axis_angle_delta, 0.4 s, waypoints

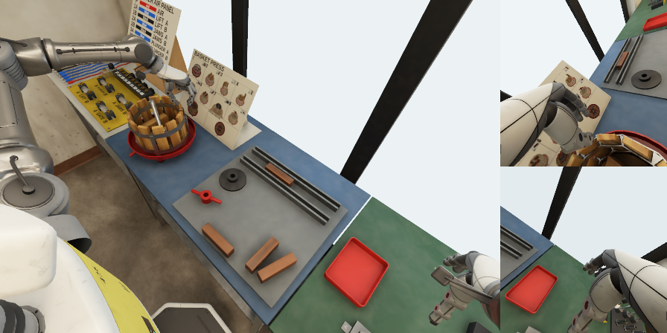R 558 -359 305, 0 0 -100, 100 0 0, 104, tips 9 -10 133, 25 112 135, 7 113 135, -11 113 131. L 587 555 220, 0 0 -100, -86 51 0, 30, tips 15 -27 134, 26 -73 135, 6 -73 135, -11 -44 66. Base. Camera 211 -175 782, 47 44 -77, 71 -70 3

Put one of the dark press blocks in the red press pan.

right position: 0.0 0.0 0.0; rotation: 1.00 -0.05 -0.03 0.1
left position: -2.4 -14.5 -2.6; rotation: -0.01 0.11 -0.99 17.1; gripper: 4.4; thumb: -0.1 0.6 0.0; index: -0.1 -0.7 0.0; middle: 0.0 -0.7 0.0; ring: 0.0 0.1 0.6
base: 0.0 0.0 0.0
